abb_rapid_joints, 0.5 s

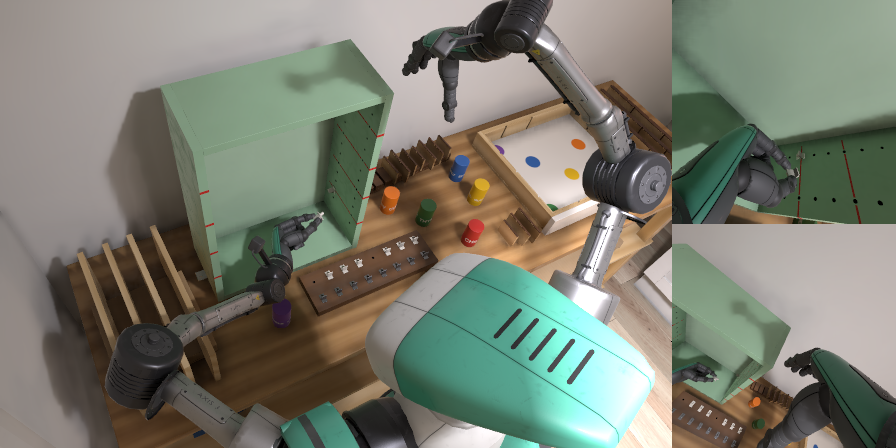R joints 157 37 -91 77 -77 103 -139, 467 -169 557, 0 0 -100, 100 0 0, 96, tips 15 -12 123, 21 106 124, 4 106 125, -13 107 122, -28 104 102. L joints 107 36 -127 106 -44 -30 -108, 573 -44 132, 18 -98 6, -89 -13 43, 2, tips 16 -34 124, 16 -57 126, 7 -44 68, -10 -41 61, -21 -40 55. Torso joints 192. Base. Camera -32 327 1126, 47 -34 -81, -46 -88 10
T_ROB_R: MoveAbsJ [156.6,36.9,-91.0,77.0,-77.5,103.3,-138.5], vmax, fine, tool0;
T_ROB_R: g_MoveTo 96.0;
T_ROB_R: Set_thumb [14.9,-12.0,123.1];
T_ROB_R: Set_index [21.1,105.6,124.2];
T_ROB_R: Set_middle [3.9,106.3,125.3];
T_ROB_R: Set_ring [-12.6,106.7,121.6];
T_ROB_R: Set_little [-28.2,104.3,102.2];
T_ROB_L: MoveAbsJ [107.2,36.1,-127.2,105.6,-44.5,-30.2,-107.7], vmax, fine, tool0;
T_ROB_L: g_MoveTo 2.1;
T_ROB_L: Set_thumb [16.0,-33.7,124.1];
T_ROB_L: Set_index [16.4,-57.5,125.7];
T_ROB_L: Set_middle [6.6,-44.2,68.0];
T_ROB_L: Set_ring [-10.3,-40.9,61.2];
T_ROB_L: Set_little [-21.5,-40.5,55.2];
Set_torso [192.2];
Set_base [0.0,0.0,0.0];

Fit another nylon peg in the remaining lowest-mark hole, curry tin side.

T_ROB_R: MoveAbsJ [156.5,37.0,-91.0,77.1,-77.5,103.2,-138.5], vmax, fine, tool0;
T_ROB_L: MoveAbsJ [105.7,33.7,-126.3,101.1,-56.0,-27.1,-117.3], vmax, fine, tool0;
T_ROB_L: g_MoveTo 0.0;
T_ROB_L: Set_thumb [16.6,-38.4,123.0];
T_ROB_L: Set_index [17.0,-53.1,124.5];
T_ROB_L: Set_middle [6.5,-44.1,68.6];
T_ROB_L: Set_ring [-10.0,-40.7,61.3];
T_ROB_L: Set_little [-21.1,-40.4,55.2];
Set_base [0.1,0.0,0.0];
